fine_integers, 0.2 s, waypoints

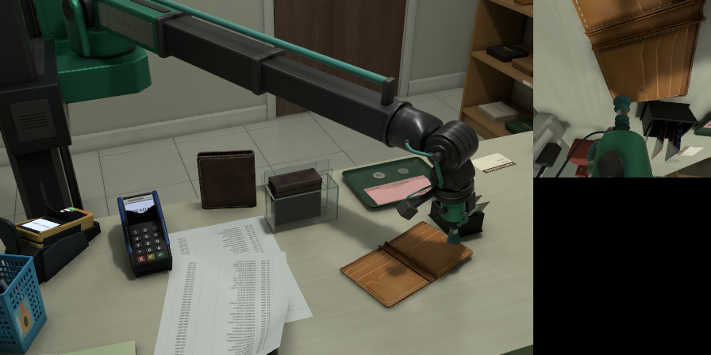R 554 -958 41, 14 -7 -99, -29 95 -11, 40. Camera -2 -1644 696, 25 81 -53, 95 -31 -3
55414,-95761,4056,-4458,29735,-1314,4000

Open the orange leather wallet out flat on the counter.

55277,-95460,5934,-4199,29133,-3625,4000
